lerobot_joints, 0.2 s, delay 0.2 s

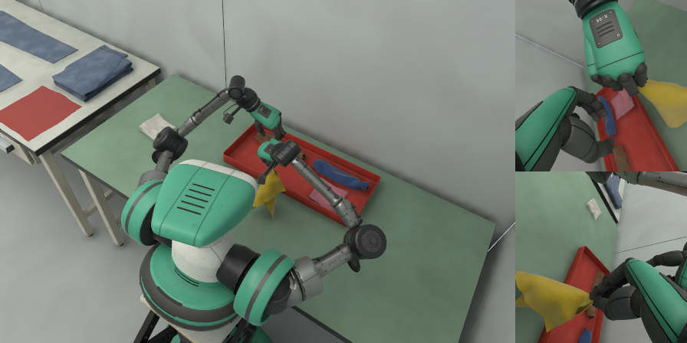R joints 102 33 -63 117 80 -77 -4, 450 32 288, 41 -6 -91, 17 98 1, 0, tips 15 44 124, 25 48 125, 6 43 122, -10 43 56, -22 42 51. L joints 92 35 -41 96 91 -95 -30, 521 93 332, 27 2 -96, -12 99 -1, 35, tips 15 -22 124, 23 -72 125, 6 -72 125, -10 -41 66, -21 -39 60. Torso joints 196. Base. Camera -324 -413 1274, 55 36 -76, 57 -82 3
{"right_j1.pos": 102.0, "right_j2.pos": 32.6, "right_j3.pos": -62.8, "right_j4.pos": 116.5, "right_j5.pos": 79.8, "right_j6.pos": -77.2, "right_j7.pos": -3.5, "right_grip.pos": 0, "right_thumb_x.pos": 15.3, "right_thumb_y.pos": 43.6, "right_thumb_z.pos": 123.7, "right_index_x.pos": 24.9, "right_index_y.pos": 48.0, "right_index_z.pos": 125.0, "right_middle_x.pos": 5.8, "right_middle_y.pos": 43.3, "right_middle_z.pos": 122.4, "right_ring_x.pos": -9.7, "right_ring_y.pos": 43.1, "right_ring_z.pos": 55.7, "right_little_x.pos": -22.1, "right_little_y.pos": 41.9, "right_little_z.pos": 50.8, "left_j1.pos": 92.0, "left_j2.pos": 34.9, "left_j3.pos": -40.6, "left_j4.pos": 95.8, "left_j5.pos": 90.8, "left_j6.pos": -94.6, "left_j7.pos": -30.1, "left_grip.pos": 36, "left_thumb_x.pos": 15.0, "left_thumb_y.pos": -22.1, "left_thumb_z.pos": 124.1, "left_index_x.pos": 23.5, "left_index_y.pos": -71.9, "left_index_z.pos": 125.5, "left_middle_x.pos": 6.3, "left_middle_y.pos": -71.7, "left_middle_z.pos": 125.1, "left_ring_x.pos": -9.6, "left_ring_y.pos": -40.7, "left_ring_z.pos": 65.5, "left_little_x.pos": -21.4, "left_little_y.pos": -39.0, "left_little_z.pos": 59.8, "t1.pos": 195.6, "forward.pos": 0.0, "left.pos": 0.0, "turn_left.pos": 0.0}

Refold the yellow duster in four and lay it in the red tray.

{"right_j1.pos": 102.0, "right_j2.pos": 32.8, "right_j3.pos": -61.6, "right_j4.pos": 113.7, "right_j5.pos": 82.3, "right_j6.pos": -80.0, "right_j7.pos": 6.0, "right_grip.pos": 0, "right_thumb_x.pos": 20.3, "right_thumb_y.pos": 79.1, "right_thumb_z.pos": 102.5, "right_index_x.pos": 17.0, "right_index_y.pos": 29.9, "right_index_z.pos": 115.3, "right_middle_x.pos": 3.9, "right_middle_y.pos": 31.2, "right_middle_z.pos": 113.7, "right_ring_x.pos": -9.8, "right_ring_y.pos": 43.3, "right_ring_z.pos": 55.6, "right_little_x.pos": -21.8, "right_little_y.pos": 41.9, "right_little_z.pos": 50.7, "left_j1.pos": 91.9, "left_j2.pos": 37.2, "left_j3.pos": -38.8, "left_j4.pos": 92.1, "left_j5.pos": 94.6, "left_j6.pos": -98.2, "left_j7.pos": -22.1, "left_grip.pos": 36, "left_thumb_x.pos": 14.8, "left_thumb_y.pos": -21.3, "left_thumb_z.pos": 124.2, "left_index_x.pos": 23.5, "left_index_y.pos": -71.8, "left_index_z.pos": 125.0, "left_middle_x.pos": 6.4, "left_middle_y.pos": -72.1, "left_middle_z.pos": 125.1, "left_ring_x.pos": -9.7, "left_ring_y.pos": -40.7, "left_ring_z.pos": 65.3, "left_little_x.pos": -21.1, "left_little_y.pos": -39.0, "left_little_z.pos": 59.9, "t1.pos": 195.6, "forward.pos": 0.0, "left.pos": 0.0, "turn_left.pos": 0.0}
